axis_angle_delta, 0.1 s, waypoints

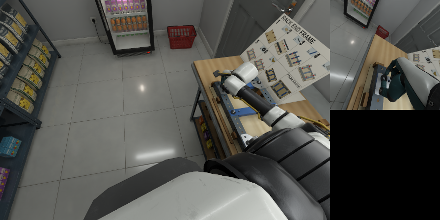R 410 -552 88, 0 0 -100, 86 -52 0, 8, tips 17 30 107, 18 62 108, 6 44 65, -10 42 58, -21 41 52. Base. Head -26 57. Camera 53 -37 709, 48 -23 -84, -44 -90 0

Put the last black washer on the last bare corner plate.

position: 0.0 0.0 -0.1; rotation: 0.50 -0.68 -0.53 0.1; gripper: 0.0; thumb: -0.1 0.2 -0.1; index: 0.1 -0.5 -0.2; middle: 0.0 0.0 0.0; ring: 0.0 0.0 0.0; little: 0.0 0.1 -0.1
base: 0.0 0.0 0.1
head: 0.0 -0.2
